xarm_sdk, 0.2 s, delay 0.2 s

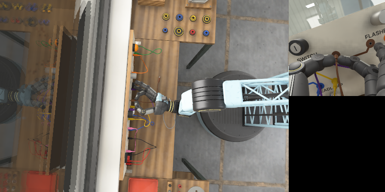R 834 30 171, 98 -14 12, -8 -92 -37, 3, tips 0 -15 159, 30 94 177, 0 11 162, -30 95 176. Base. Camera 792 120 1467, 0 -9 -100, -100 -3 1
arm.set_servo_cartesian([834.2, 30.5, 171.3, -71.6, -66.8, -115.0])
arm.set_gripper_position(19)
arm.move_thumb(0.0, -15.4, 159.0)
arm.move_index(30.3, 93.9, 176.8)
arm.move_middle(0.0, 11.4, 161.5)
arm.move_ring(-30.3, 94.5, 175.9)
base.move(0.0, 0.0, 0.0)

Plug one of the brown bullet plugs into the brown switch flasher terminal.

arm.set_servo_cartesian([837.4, 30.9, 171.6, -75.8, -67.5, -110.3])
arm.set_gripper_position(0)
arm.move_thumb(0.0, 4.6, 144.9)
arm.move_index(30.3, 94.2, 176.7)
arm.move_middle(0.0, -20.7, 137.6)
arm.move_ring(-30.3, 94.6, 175.8)
